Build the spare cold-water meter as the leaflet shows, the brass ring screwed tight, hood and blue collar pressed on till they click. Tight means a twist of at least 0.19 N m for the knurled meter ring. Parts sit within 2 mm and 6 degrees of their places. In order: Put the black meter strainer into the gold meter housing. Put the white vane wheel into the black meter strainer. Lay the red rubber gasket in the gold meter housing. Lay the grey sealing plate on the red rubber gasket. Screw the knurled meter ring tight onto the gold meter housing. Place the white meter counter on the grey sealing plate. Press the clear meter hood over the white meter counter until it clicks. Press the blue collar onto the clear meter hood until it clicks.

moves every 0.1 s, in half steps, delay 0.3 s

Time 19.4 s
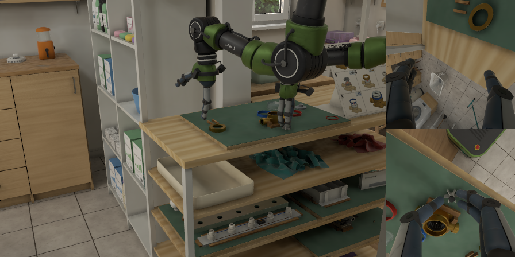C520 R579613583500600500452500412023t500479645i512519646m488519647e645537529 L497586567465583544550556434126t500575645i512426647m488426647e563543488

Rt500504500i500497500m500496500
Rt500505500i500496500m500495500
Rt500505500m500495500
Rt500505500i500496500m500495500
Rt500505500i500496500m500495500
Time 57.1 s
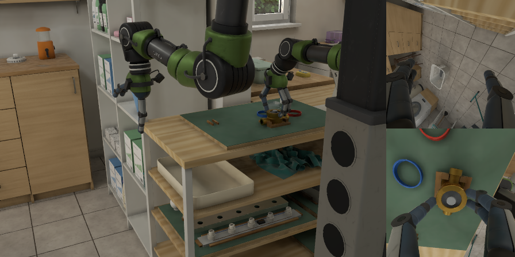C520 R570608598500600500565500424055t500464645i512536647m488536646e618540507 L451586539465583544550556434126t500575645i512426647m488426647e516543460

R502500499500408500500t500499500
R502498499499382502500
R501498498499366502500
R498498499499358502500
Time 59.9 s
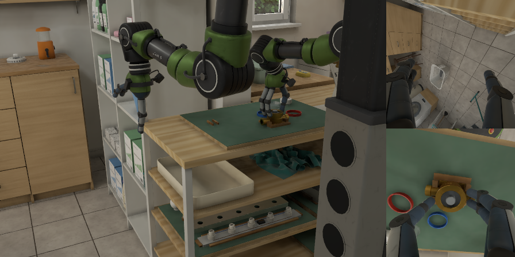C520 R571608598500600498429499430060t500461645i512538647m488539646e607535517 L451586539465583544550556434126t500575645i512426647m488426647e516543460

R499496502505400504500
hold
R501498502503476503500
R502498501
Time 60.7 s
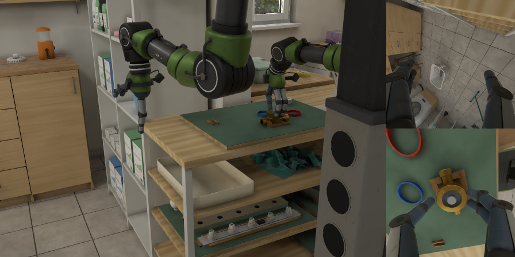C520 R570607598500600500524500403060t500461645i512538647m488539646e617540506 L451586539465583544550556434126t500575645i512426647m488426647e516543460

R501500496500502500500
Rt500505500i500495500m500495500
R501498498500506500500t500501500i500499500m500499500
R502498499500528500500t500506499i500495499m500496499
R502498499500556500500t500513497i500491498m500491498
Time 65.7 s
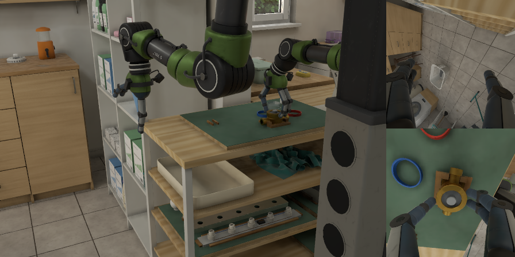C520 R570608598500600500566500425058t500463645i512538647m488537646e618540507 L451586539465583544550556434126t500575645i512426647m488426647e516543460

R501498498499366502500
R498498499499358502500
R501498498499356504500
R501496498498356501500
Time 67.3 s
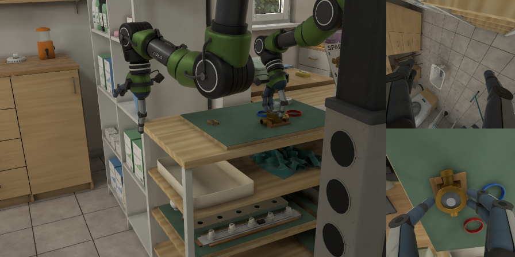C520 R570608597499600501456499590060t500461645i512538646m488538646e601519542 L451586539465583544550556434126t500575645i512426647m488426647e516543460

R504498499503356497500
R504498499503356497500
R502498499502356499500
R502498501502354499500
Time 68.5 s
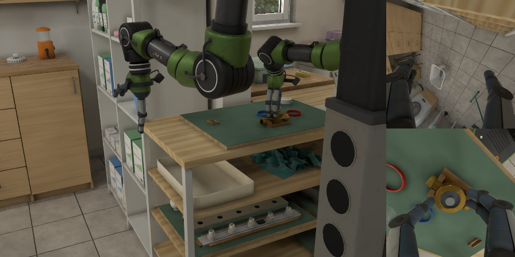C520 R571608598501600498471498404060t500461645i512538646m488538646e611538512 L451586539465583544550556434126t500575645i512426647m488426647e516543460

hold
R500498500
hold
hold
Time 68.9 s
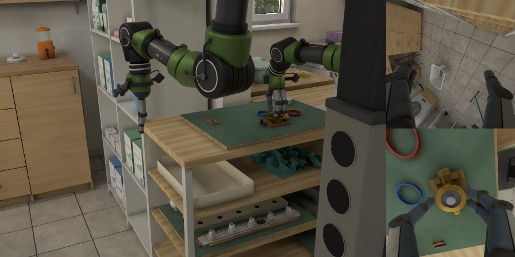C520 R570608598501600500523500403060t500461645i512538646m488538646e617540507 L451586539465583544550556434126t500575645i512426647m488426647e516543460

hold
Rt500503500i500498500m500498500
Rt500505500i500495500m500495500
hold
R502500499500506500500t500505500i500499500m500495500
R502498499500528500500t500502500i500498500m500498500
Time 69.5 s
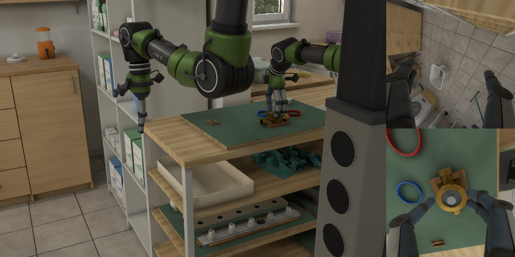C520 R570608598500600500524500403058t500462645i512538647m488537646e617540506 L451586539465583544550556434126t500575645i512426647m488426647e516543460

R502500499500556500500t500508499i500493499m500493499
R503500497500592500500t500514497i500488498m500488498
R502500499500618500500t500516497i500487498m500488498
R502498499500636500500t500518496i500487498m500487498
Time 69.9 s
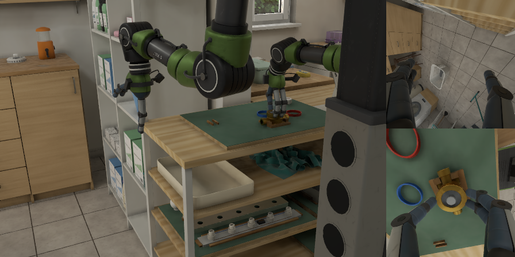C520 R570608598500600500517500401053t500465645i512536647m488535647e617540506 L451586539465583544550556434126t500575645i512426647m488426647e516543460

R502498499501642498500
R503498497501644498500
R503498497501644498500
R503498497501646498500
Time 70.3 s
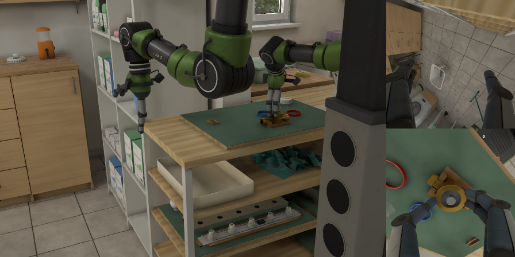C520 R570608598499600499456499410050t500466645i512534646m488533646e612539511 L451586539465583544550556434126t500575645i512426647m488426647e516543460

R503500497499646498500
R502500494498646499500
R502498494498644499500
R502498494498644499500
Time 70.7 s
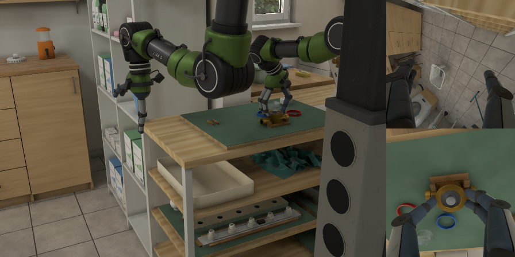C520 R571608598499600501405499469050t500466645i512534646m488533647e604533521 L451586539465583544550556434126t500575645i512426647m488426647e516543460

R502498494498644499500
R500500494498644501500
R500500494498644501500
R499500496497644503500
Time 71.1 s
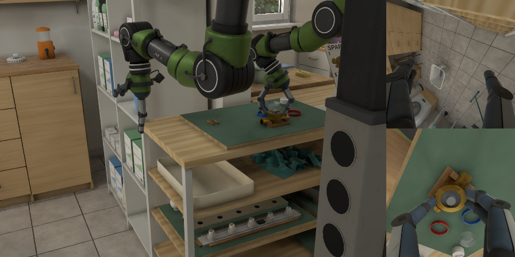C520 R571608598500600502407499537050t500466645i512534646m488533647e598524534 L451586539465583544550556434126t500575645i512426647m488426647e516543460

R499500496497646503500
R499500496499646504500
R499500498499646504500
R499500498499646504500
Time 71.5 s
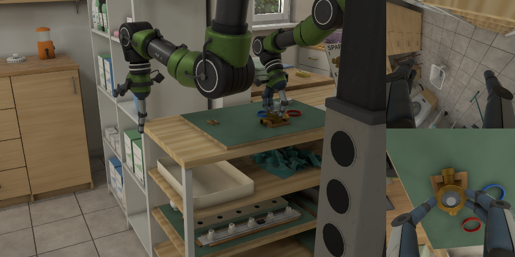C520 R571608598501600501471499596050t500466645i512534646m488533647e600519542 L451586539465583544550556434126t500575645i512426647m488426647e516543460

R499500498499646504500
R497500497501646502500
R498500499501644502500
R498500499501644502500
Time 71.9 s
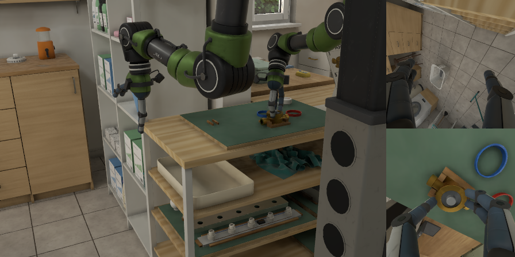C520 R571608598501600500548499588050t500466645i512534646m488533647e608525537 L451586539465583544550556434126t500575645i512426647m488426647e516543460

R498500499503646503500
R500500500503646503500
R500500500503646503500
R500500500503640503500
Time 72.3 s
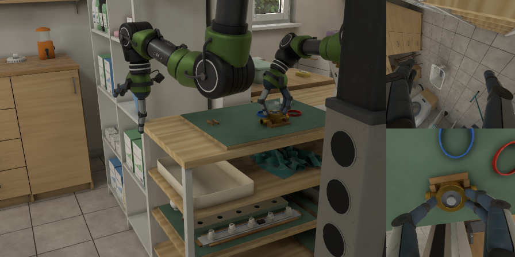C520 R570608598502600499596498527050t500466645i512534647m488533647e615534525 L451586539465583544550556434126t500575645i512426647m488426647e516543460

R502500501504634501500
R500500500506600502500
R500500500506560502500
hold
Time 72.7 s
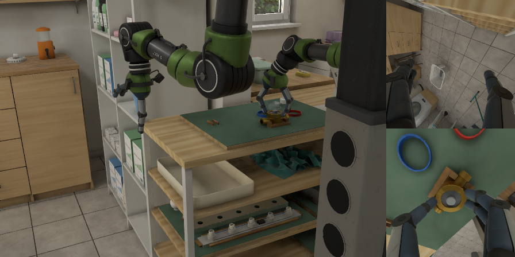C520 R570608598501600498587498451050t500466645i512534647m488533647e618539512 L451586539465583544550556434126t500575645i512426647m488426647e516543460

hold
hold
hold
Rt500510498i500492499m500492499
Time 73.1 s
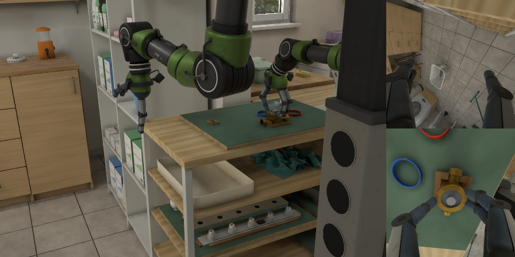C520 R570608598500600500565500424050t500466645i512534647m488533647e618540507 L451586539465583544550556434126t500575645i512426647m488426647e516543460

Rt500502500i500498500m500498500
R502500499500498500500t500499500i500501500m500501500
Rt500497500i500502500m500502500
Rt500496500i500503500m500503500
R501500498500494500500
R501500498500472500500m500502500
R501498498500442500500m500502500
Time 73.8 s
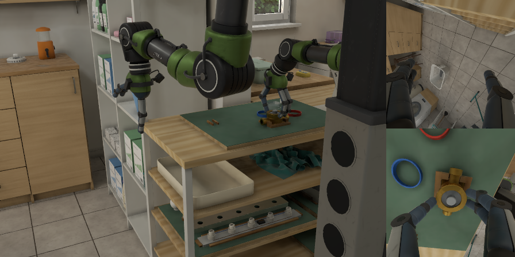C520 R570608598500600500565500424054t500465645i512536647m488535647e618540507 L451586539465583544550556434126t500575645i512426647m488426647e516543460

R502498499500408500500t500499500
R501498498499380502500
R501498498499364502500
R498496499499356502500
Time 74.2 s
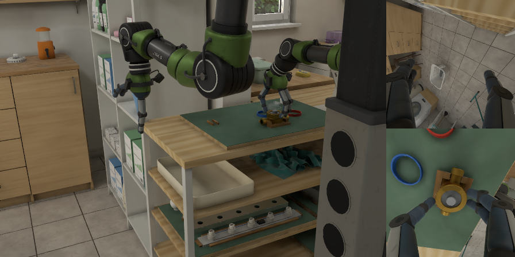C520 R570609598501600500574499432059t500462645i512538647m488538647e618540508 L451586539465583544550556434126t500575645i512426647m488426647e516543460

R501496498499354502500
R501496498498352501500
R501496496498352501500
R501494496498360501500
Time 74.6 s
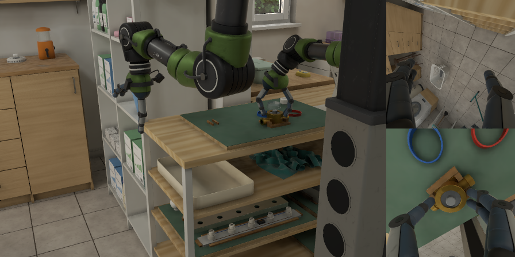C520 R570609598501600500600499495060t500461645i512539647m488539647e617537517 L451586539465583544550556434126t500575645i512426647m488426647e516543460

R502494494498398501500
R501496496496442501500
hold
hold
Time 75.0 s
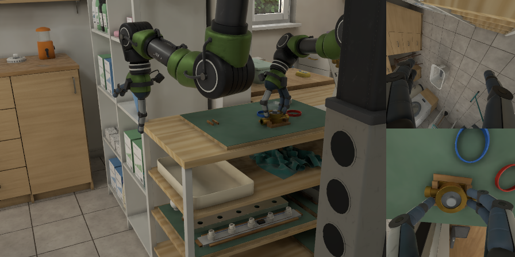C520 R570609598500600501573499569060t500461645i512539647m488539647e612530530 L451586539465583544550556434126t500575645i512426647m488426647e516543460

hold
hold
Rt500505501i500495500m500495500
hold
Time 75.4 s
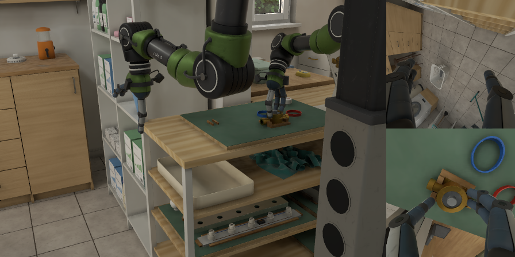C520 R570608597500600500553501585060t500461645i512539647m488539647e610527535 L451586539465583544550556434126t500575645i512426647m488426647e516543460

R501498498502502501500t500505500i500495500m500495500
R501498496502506501500t500501500i500501500m500500499
R501498496500524500500t500508498i500494499m500494499
R501498498500546500500t500516497i500488498m500488498
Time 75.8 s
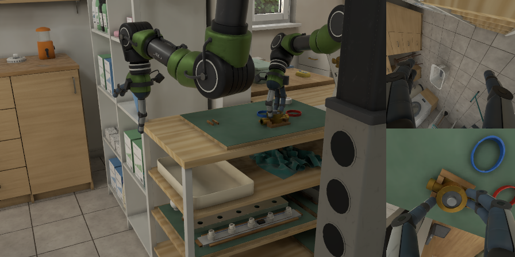C520 R570608598500600499553501585054t500464646i512536647m488536647e610527535 L451586539465583544550556434126t500575645i512426647m488426647e516543460

R502500499500574500500t500521494i500482496m500482496
R502498499500594500500
R502498499502608501500t500521494i500482496m500482496
R502498499502614501500
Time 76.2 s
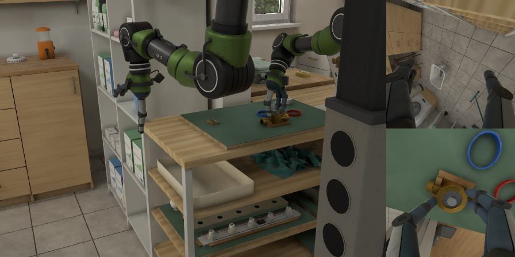C520 R570608597500600500565500576052t500467645i512536647m488535647e611528534 L451586539465583544550556434126t500575645i512426647m488426647e516543460

R502498499502616501500
R502498499502614501500
R502498499501604502500
R502498499502594501500
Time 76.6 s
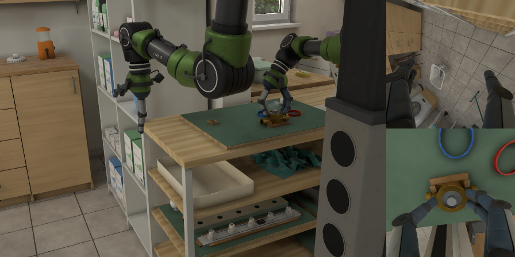C520 R570608598501600500596499528051t500467645i512535646m488535646e615534524 L451586539465583544550556434126t500575645i512426647m488426647e516543460

R502498499502586501500
R502500499500582500500
R501500496500582500500
R501498496502576501500
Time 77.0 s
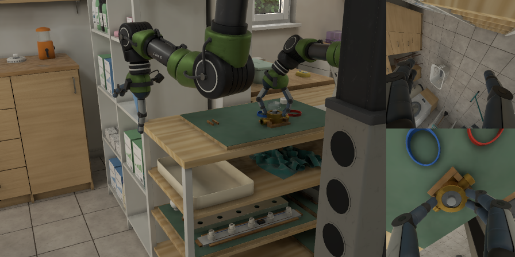C520 R570608598500600500596500471051t500467645i512535646m488535646e618538514 L451586539465583544550556434126t500575645i512426647m488426647e516543460

R499498496502556501500
hold
hold
hold
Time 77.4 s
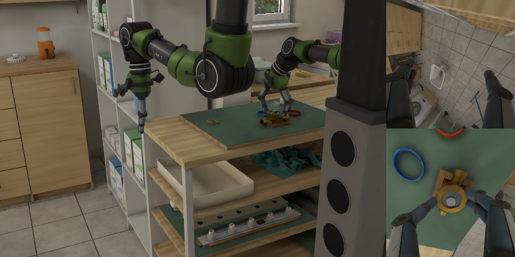C520 R570608598500600499575500434050t500467645i512534646m488534646e619540509 L451586539465583544550556434126t500575645i512426647m488426647e516543460

hold
hold
Rt500511498i500491499m500492499
R502498499500506500500t500499500i500499500m500499500
Rt500498500i500501500m500501500
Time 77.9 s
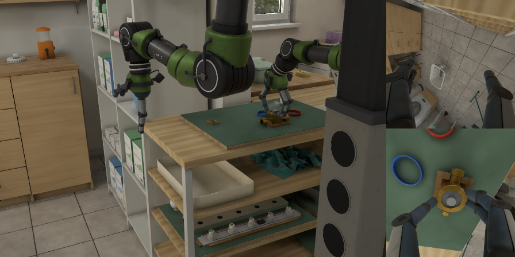C520 R570608598500600500570500429050t500467645i512534646m488534646e619540508 L451586539465583544550556434126t500575645i512426647m488426647e516543460

Rt500498500i500503500m500502500
Rt500498500i500503500m500503500
Rt500498500m500503500
Rm500502500
Rt500498500
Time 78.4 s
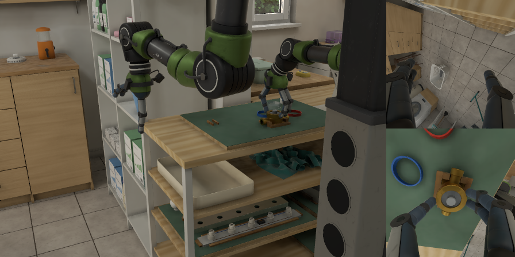C520 R570608598500600500569500427055t500464645i512537646m488536646e619540507 L451586539465583544550556434126t500575645i512426647m488426647e516543460

hold
R501498498
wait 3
R502484499t500501500i500499500m500499500
R504470499t500505500i500496500m500496500
R516456511t500500501i500499500m500499500
R530454526t500506500i500495500m500495500
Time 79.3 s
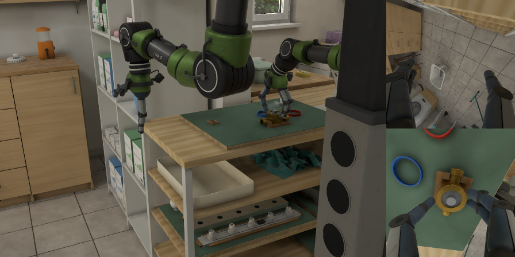C520 R570608598500600500568500427060t500461645i512538646m488538646e619540507 L451586539465583544550556434126t500575645i512426647m488426647e516543460

R552464549t500499500i500501500m500501500
R571478569t500499500m500501500
R588490582i500502500
R593496588
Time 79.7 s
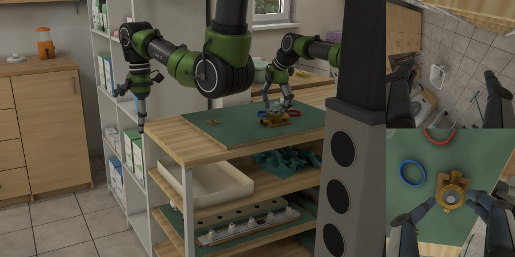C520 R572603600500600500568500427055t500464646i512536646m488536646e619540508 L451586539465583544550556434126t500575645i512426647m488426647e516543460

R590498583500502500500
R582498576
R567500562
R553502547
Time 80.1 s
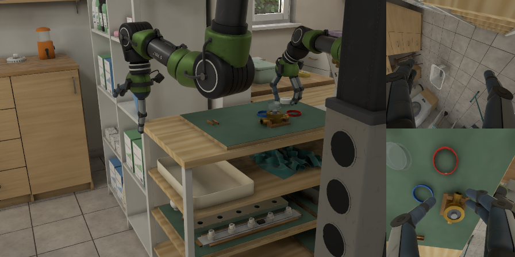C520 R584601612500600500568500427056t500463645i512537646m488536646e620538516 L451586539465583544550556434126t500575645i512426647m488426647e516543460

R533502529
hold
hold
hold
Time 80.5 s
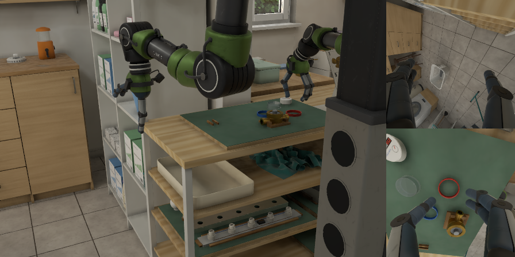C520 R596601623499600499568500426056t500463646i512537646m488536646e622534525 L451586539465583544550556434126t500575645i512426647m488426647e516543460

hold
hold
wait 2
R499498498
hold
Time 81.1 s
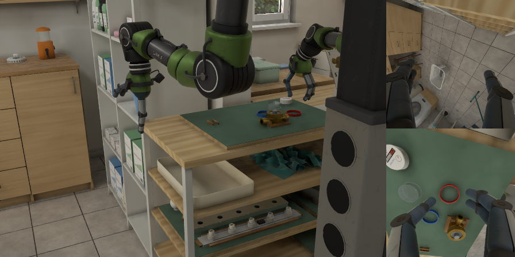C520 R598601625500600500567500426056t500463646i512537646m488536646e623534527 L451586539465583544550556434126t500575645i512426647m488426647e516543460

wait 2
B501499500
B505493504
B513482511
B523470520
B532460525
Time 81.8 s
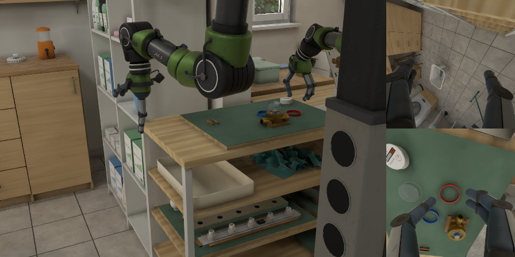C520 R597601625500600500567500426056t500463646i512537646m488536646e623534527 L451586539465583544550556434126t500575645i512426647m488426647e516543460

B537454529
B537452529
B534456528
B528464523
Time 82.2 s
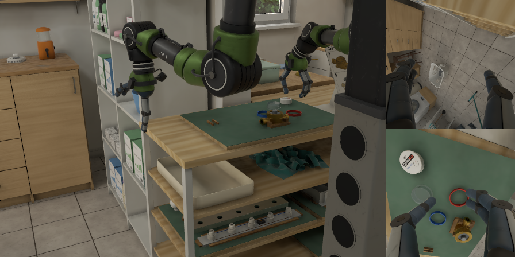C520 R596600635500600500571500430056t500463646i512537646m488536646e626533540 L453586543463583543553556437126t500575645i512426647m488426647e523543468

B520475517
B510487508
hold
hold
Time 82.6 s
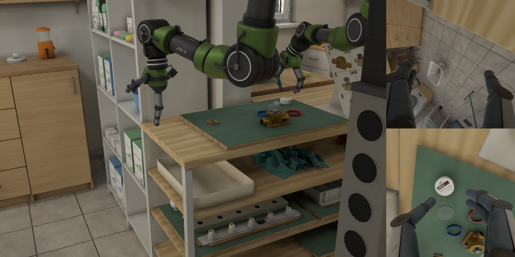C520 R595602658499600499576500435056t500463646i512537646m488536646e631534562 L460586554459583539558556441126t500575645i512426647m488426647e534543482

hold
hold
hold
hold
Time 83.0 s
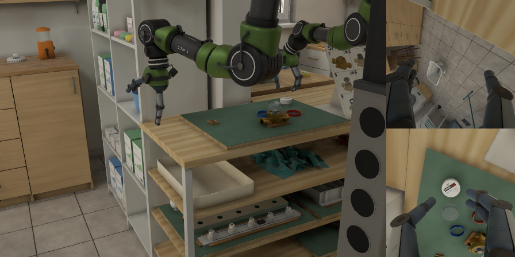C520 R593601659500600500577500436056t500463646i512537646m488536646e632534566 L460586554459583539559556442126t500575645i512426647m488426647e536543485

hold
hold
hold
hold
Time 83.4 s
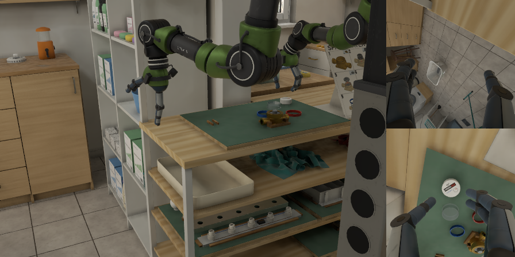C520 R593601660500600500577500436056t500463646i512537646m488536646e632533567 L460586555459583538559556442126t500575645i512426647m488426647e535543485

hold
hold
R502506501
R504512500
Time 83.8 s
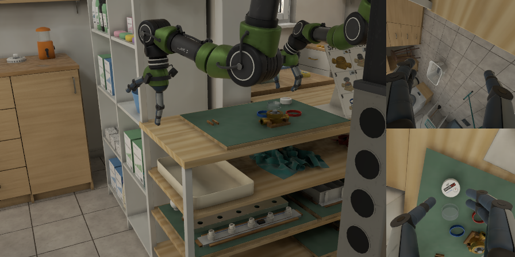C520 R593601660500600500577500436056t500463646i512537646m488536646e632534566 L460586554459583539559556442126t500575645i512426647m488426647e536543485

R506518501
R506518501
R504514500
R503512499
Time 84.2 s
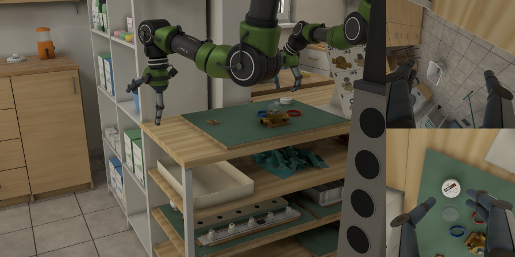C520 R593602660500600500577500436056t500463646i512537646m488536646e632533567 L460586555459583538559556442126t500575645i512426647m488426647e535543485

R503506499
hold
hold
hold
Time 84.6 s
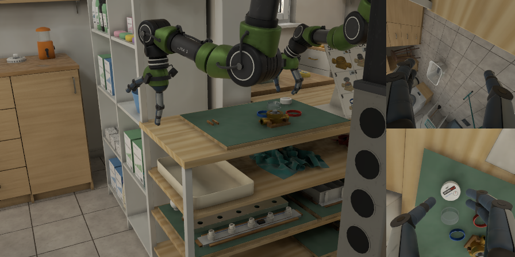C520 R594605660500600500577500436056t500463646i512537646m488536646e632533567 L460586554459583539559556442126t500575645i512426647m488426647e536543485

R499514497
R498528499
R498540499
R498542499
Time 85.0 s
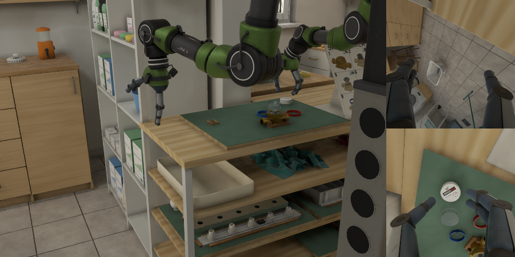C520 R594605660500600500577500436056t500463646i512537646m488536646e632533567 L460586554459583539559556442126t500575645i512426647m488426647e536543485

R500536500
R501528498503502499500
R501516498
hold
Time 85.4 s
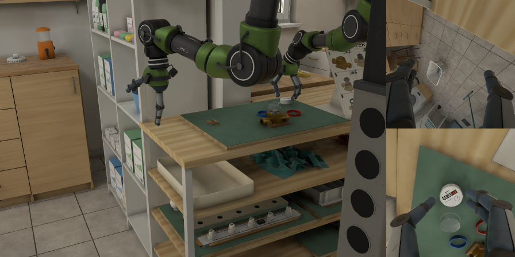C520 R594611661500600500577500436056t500463646i512537646m488536646e631532569 L460586555459583539559556442126t500575645i512426647m488426647e536543485

R502502496500500500500
hold
hold
hold
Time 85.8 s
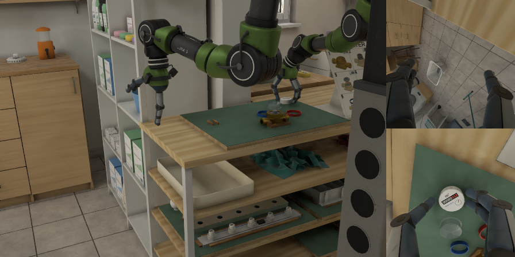C520 R594614661500600500577500436056t500463646i512537646m488536646e631532570 L460586554459583539559556442126t500575645i512426647m488426647e536543485

Rt500508500i500492500m500492500
Rt500502500i500499500m500499500
Rt500506499i500495500m500496500
Rt500505500i500495500m500495500
Ri500495500m500495500
Rt500504500i500495500m500495500
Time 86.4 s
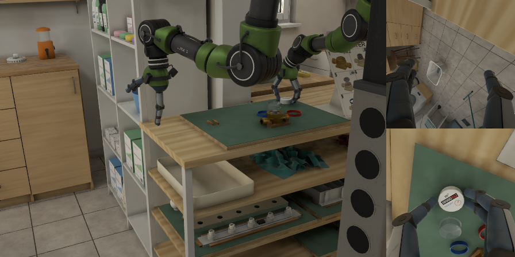C520 R594615660500600500577500436049t500467646i512533647m488533646e631532570 L460586555459583539559556442126t500575645i512426647m488426647e536543485

Rt500501500i500499500m500499500
R501498498t500506498i500495499m500496499
Rt500511497i500492498m500492498
Rt500514496i500490498m500490498
R501496498t500512497
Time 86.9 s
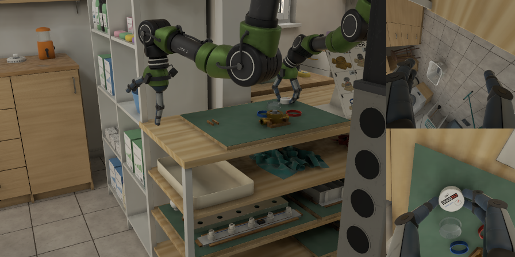C520 R594614660500600500577500436042t500470646i512530647m488530647e631532570 L460586554459583539559556442126t500575645i512426647m488426647e536543485

R501494498t500512497i500489498m500490498
R501484498500498500500
R501468498500492500500
R498446490500486500500
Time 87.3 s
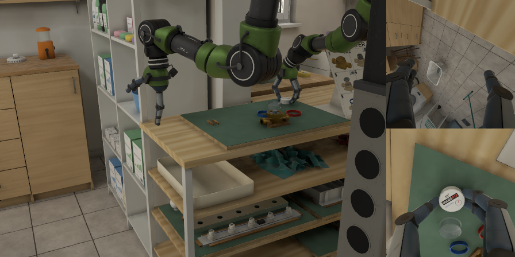C520 R594614660500600500577500436040t500472645i512529647m488529646e631532570 L460586555459583539559556442126t500575645i512426647m488426647e536543485

R495426478500478500500
R483424451500472500500
R470438416500470500500
R458462384500468500500
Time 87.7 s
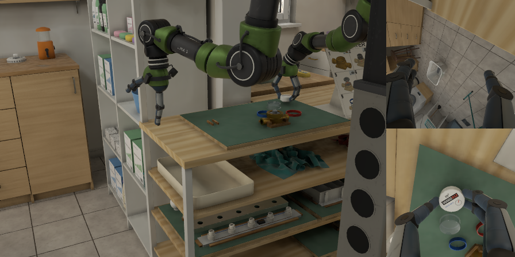C520 R594611660500600500579500438040t500472645i512529647m488529646e631532569 L460586555459583539559556442126t500575645i512426647m488426647e536543485

R451480366500468500500
R448492358498468499500
R447498355498468499500
R447500355497468501500
